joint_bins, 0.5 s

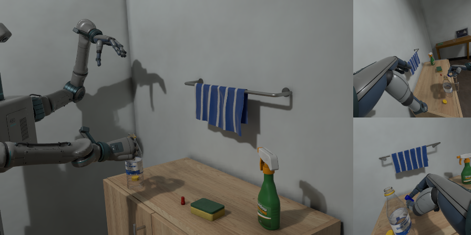R joints 98 63 71 112 8 -4 -39, 572 -41 173, 5 88 -47, 95 10 29, 0, tips 16 39 121, 16 62 122, 7 33 75, -8 29 68, -17 30 60. L joints 97 77 147 103 72 111 173, 415 281 477, 22 -41 -89, -92 21 -32, 93, tips 15 10 122, 21 -103 119, 4 -105 123, -13 -106 119, -28 -102 98. Torso joints 723. Camera 946 -1312 561, -16 97 -21, 99 15 -5

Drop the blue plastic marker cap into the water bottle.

40 147 222 183 79 213 163 0 128 131 127 129 125 127 128 128 127 128 128 127 128 129 127 128 128 128 128 127 129 128 255 128 128 128 128 128 128 128 128 128 128 128 128 128 128 128 128
